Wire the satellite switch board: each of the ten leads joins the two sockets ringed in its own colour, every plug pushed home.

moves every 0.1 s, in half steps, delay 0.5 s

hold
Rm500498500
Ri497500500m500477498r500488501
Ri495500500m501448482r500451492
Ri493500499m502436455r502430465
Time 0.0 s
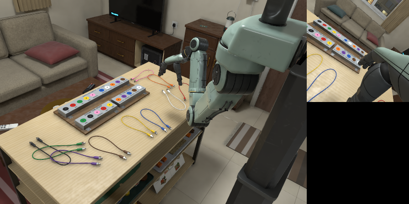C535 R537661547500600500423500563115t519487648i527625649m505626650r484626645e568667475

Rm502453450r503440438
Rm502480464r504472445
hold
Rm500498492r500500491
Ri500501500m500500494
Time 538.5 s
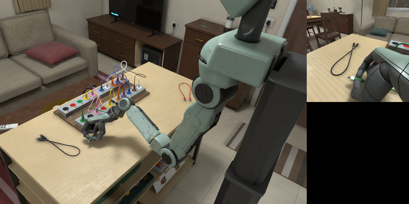C535 R440720476478583449407497536000t523542629i525566631m508554575r486552567e541694438

hold
Re498508502
hold
hold
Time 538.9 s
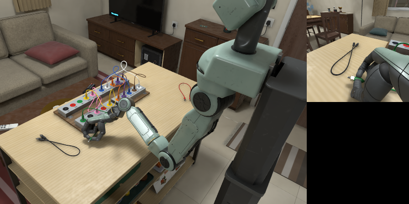C535 R440720476478583449407497536000t523542629i525566631m508554575r486552567e540701439

hold
hold
R492476498506498498500
R484448493510498497500
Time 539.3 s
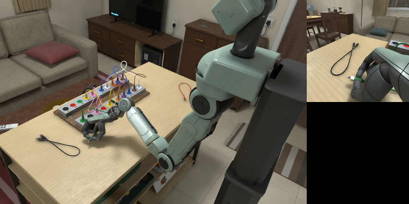C535 R440720476478583449407497536000t523542629i525566631m508554575r486552567e539704440

R478420491516498495500t501506497i501494497
R475404489520498493500t501507497i501493496
R473396488522500493500t501508496i501492495
R473394488522502495500t501509496i501491495
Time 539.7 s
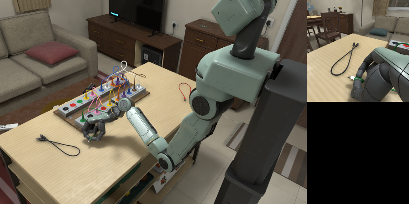C535 R440720476478583449407497536000t523542629i525566631m508554575r486552567e539704440

R469394488522502495500t501510495
R465396490522502495500t501511495i502489494
R458400494522502495500
R452404497522502497500t501512494
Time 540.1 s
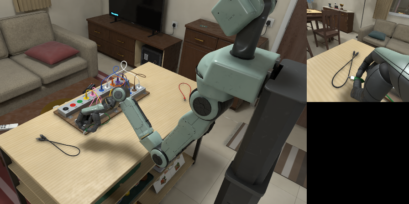C535 R435702474482590461406496534000t523542629i525566631m508554575r486552567e531701444

R442410505522504497500t501510495i502490494
R433416512522504495500t501507497i502493496
R427424520522504495500i501494497
R422434530522506495500i502493496
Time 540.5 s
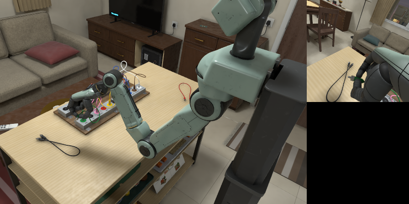C535 R428679473485596477407493536000t523542629i525566631m508554575r486552567e515694449

R422448542524506495500t500509496i501491495
R421458554524506495500t501510496
R426474568524508493500t501511495i502489494
R433488580527508491500t501512494i502488493
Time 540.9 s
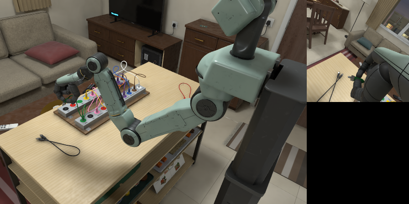C535 R414659475487599494407491537000t523542629i525566631m508554575r486552567e496680451

R447502591527506491500
R460512598526506493500
R476518601526508493500
R490518604527508491500
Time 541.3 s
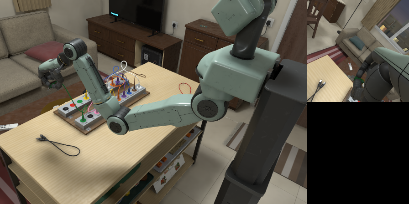C535 R397648486493599511409489539000t523542629i525566631m508554575r486552567e481664452

R504518604527508491500
R516520605525508489500
R530524602525508489500
R540526598525510489500
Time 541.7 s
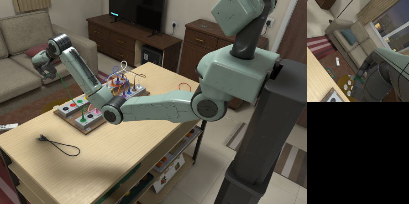C535 R387648506502596529410489542000t523542629i524566631m508554575r486552567e475652455

R545538589525510487500
R546548575525510483500
R539562550525510481500
R528572528525508483500
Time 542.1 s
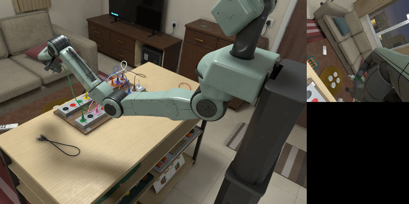C535 R389651529512588545412489546000t523542629i524566631m508554575r486552567e475648460

R518580505523506483500
R511580491521504483500
R505580484521502485500
R503580482519502487500
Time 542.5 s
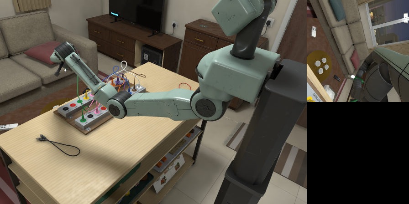C535 R399659548525577559414490551000t523542629i525566631m508554575r486552567e479652464

R501578480517500489500
R501576480517498489500
R503568482517498489500t500508497i502491495
R501554486512496493500t500507497i502492495
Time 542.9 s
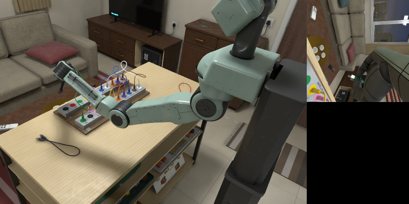C535 R402675549537562569415491553000t523542629i525566631m508554575r486552567e482661459

R500532492506498496500i502491495
Ri501492495
Rt500506497i501493496
Rt499505497i501494496
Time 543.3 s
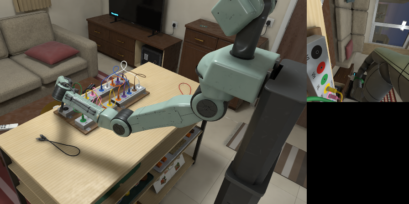C535 R403692545542549577415492552000t523542629i525566631m508554575r486552567e485668453

hold
hold
R504514506502496496500
R509530513502492492500
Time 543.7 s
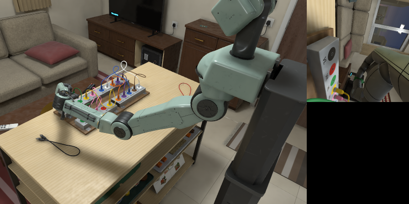C535 R403697544542544579414492550000t523542629i525566631m508554575r486552567e486670451

R513536519505492490500t500506498
R517530523505492490500
R517522523502494494500
R515514521
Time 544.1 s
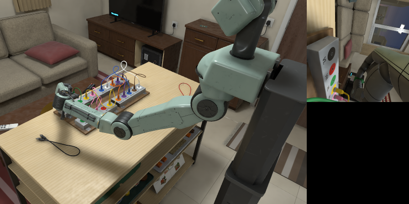C535 R403697544542544579414492550000t523542629i525566631m508554575r486552567e486670451

R511510517
R506510508
R502510502
R500510500
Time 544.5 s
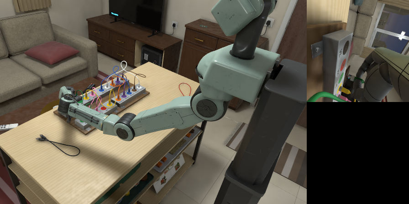C535 R406704548540539583411497545000t523542629i525566631m508554575r486552567e489672452

R500508500
R500506500
R500506500
R500504500
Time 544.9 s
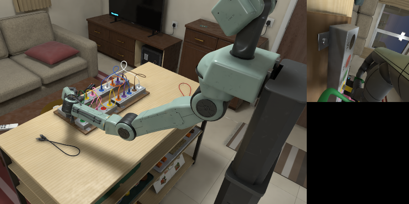C535 R408706551540539583410497544000t523542629i525566631m508554575r486552567e490673454

R500504500
hold
hold
Rt501507497i502492496
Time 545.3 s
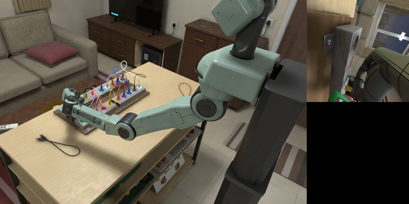C535 R408708551540539583410497544000t522542629i525566631m508554575r486552567e490673454

Rt501509496i502491495
Rt501511495i502489494m500500501
Rt502516492i503484491r500499501
R500504500t502518491i503482489
R502508500t503518490
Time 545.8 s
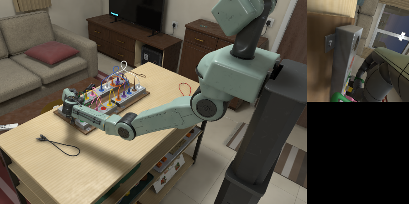C535 R408709551540539583410497544000t522542629i525566631m508554575r486552567e490673454

R502512500t503519490i504482488r500500499
R502512500
hold
hold
hold
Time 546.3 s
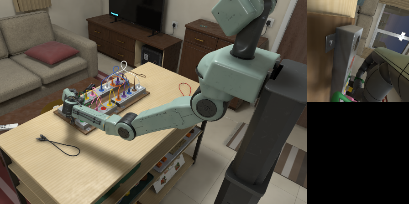C535 R408709551540539583410497544000t522542629i525566632m508554576r486551568e490673454

hold
hold
R502512500t503520489i504480487m500500499
R502518500t504522487i505479485
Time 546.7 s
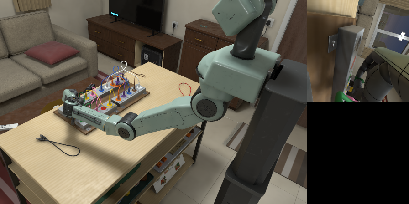C535 R408710551540539583410497544000t522543629i525566632m508554576r486551567e490673454

R504524498i505478485
R504528498
R504530500
R506530498
R508534500
R508538500
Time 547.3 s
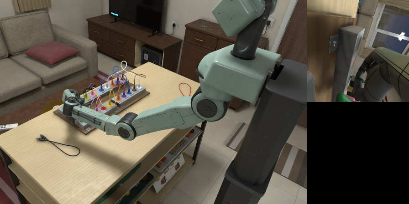C535 R408710551539539583410496544000t521543629i525566632m508554575r486551567e490673454

R508540498
R508538500
R506528500
R504518502
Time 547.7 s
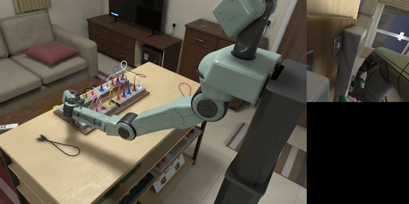C535 R408711551539539584410495544000t521543628i524567632m508554575r486551567e490673454

R504516502
hold
hold
R504506500t504518490i504481487r500501500
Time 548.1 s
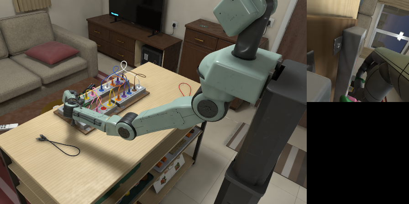C535 R408711551539539584410495544000t521543628i524567632m508554575r486551567e490673454

R502498498t503514493i503485491
R502492498t502510495i502488493
R502488498t501508496i501490494
R502484498t501507497i502492496
R502480500t500506497i501493496
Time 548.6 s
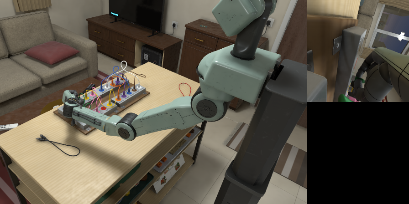C535 R408711551539539583410496544000t521543629i524567632m508554575r486551567e490673454

R500480500t499505498
Rt499504498i501494497m500499501r500499501
Rm500499503r500499502
Ri501495497r500498503
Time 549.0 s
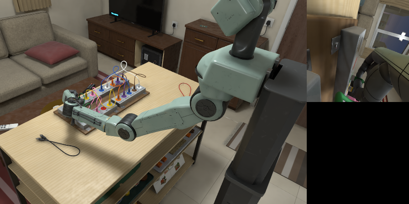C535 R408710551540539583410497544000t523543629i524567632m508554575r486552567e491674453

Rt499504498m500500504r500499503
R502498498r500499503
R502500498m500500503
Rt499502499i501498498m500500502r500499503
